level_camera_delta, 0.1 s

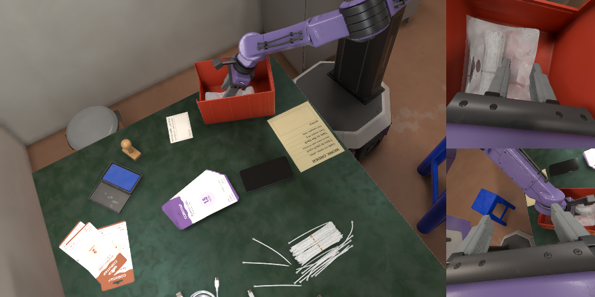R -27 688 918, 44 64 -63, -89 22 -40, 94. L -133 1029 801, -50 87 -4, -8 0 100, 34. Camera 1068, -12 86 49, 99 14 0

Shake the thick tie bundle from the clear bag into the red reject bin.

R500500500 L500506501500500500500
